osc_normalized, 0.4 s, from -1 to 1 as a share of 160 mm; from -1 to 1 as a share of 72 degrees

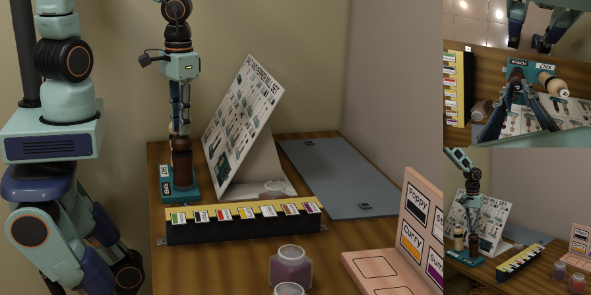R 302 -76 191, -1 0 -100, -41 91 0, 23. Base. Camera 235 -1287 599, 13 92 -36, 99 -14 -1

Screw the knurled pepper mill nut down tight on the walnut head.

[-0.002, -0.001, -0.001, -0.002, 0.000, -0.277, 0.52, 0.000, 0.000, 0.000]
